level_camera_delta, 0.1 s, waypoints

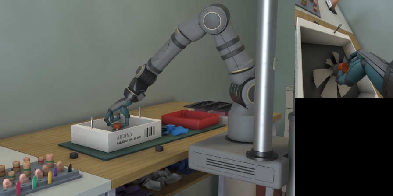R -109 330 1423, 1 100 0, -99 1 11, 12, tips 15 23 91, 14 57 92, 5 38 53. Base. Camera 385, 0 15 99, 100 1 0

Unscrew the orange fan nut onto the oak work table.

R498500500500433501488t500521489i505479488m500500500 B500500500
